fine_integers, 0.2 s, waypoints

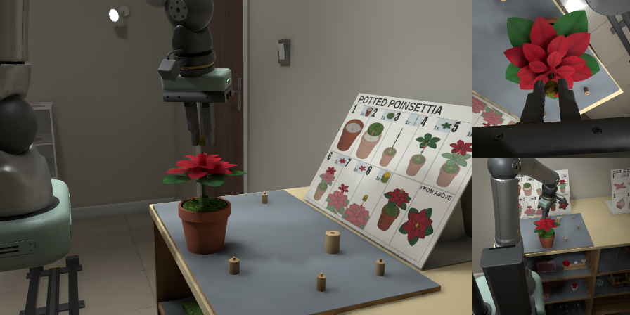R 374 -169 1036, 12 17 -98, -80 60 0, 15. Base. Camera 154 -940 1178, 34 92 -22, 94 -35 -1
37373,-16884,103570,-13254,26371,1375,1530,0,0,0

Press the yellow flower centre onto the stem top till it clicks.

37083,-17095,103170,-13259,26383,1367,3,-1,3,0
